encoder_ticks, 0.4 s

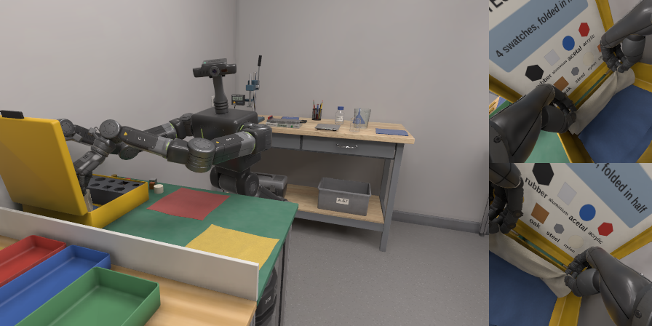R joints 84 16 -27 51 42 -78 -9, 748 -213 901, 4 2 -100, 93 35 4, 0, tips 16 45 122, 20 59 125, 4 58 125, -12 53 121, -28 55 109. L joints 97 1 -70 59 47 -78 61, 687 -59 913, 4 -14 -99, -100 -5 -4, 0, tips 16 -45 122, 21 -58 125, 4 -57 123, -12 -54 122, -27 -56 109. Torso joints 171. Base. Camera 1084 974 1307, -74 -61 -29, -64 77 2
3005,2233,1738,2625,2525,1156,1944,0,16,45,122,20,59,125,4,58,125,-12,53,121,-28,55,109,3151,2061,1251,2725,2583,1160,2738,0,16,-45,122,21,-58,125,4,-57,123,-12,-54,122,-27,-56,109,171,0,0,2048

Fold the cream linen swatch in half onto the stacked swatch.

2993,2244,1738,2653,2526,1129,1955,0,17,57,117,20,49,122,4,53,123,-12,53,122,-28,55,109,3150,2058,1255,2730,2597,1142,2735,0,17,-57,117,20,-47,121,4,-57,124,-12,-54,122,-27,-57,109,171,0,0,2048
